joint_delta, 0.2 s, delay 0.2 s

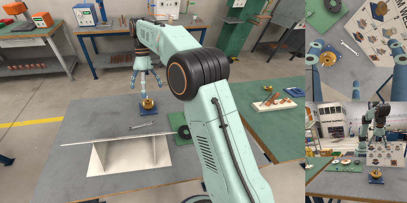R joints -14 37 53 4 104 -94, 507 144 1156, -37 1 -93, -29 95 12, 142, tips 0 -82 147, 71 41 147, -71 41 147. Torso joints 299. Base. Camera 49 195 1551, 67 -13 -73, -18 -98 0

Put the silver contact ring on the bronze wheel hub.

R511517550475343884500t500500500i500500500m500500500 B500500500
